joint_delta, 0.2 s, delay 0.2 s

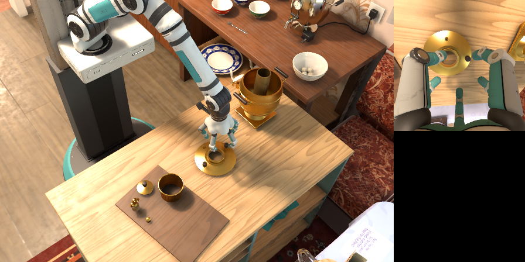R joints -18 44 94 12 41 -35, 591 206 124, -2 13 -99, 72 69 8, 87, tips 0 -52 147, 50 -16 147, 30 42 147, -30 42 147, -49 -16 147. Torso joints 712. Base. Camera 1251 -443 1373, -47 38 -80, 61 79 2

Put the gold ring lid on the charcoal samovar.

R490561460387491587501t500500500i500500500m500501500r500501500l500500500
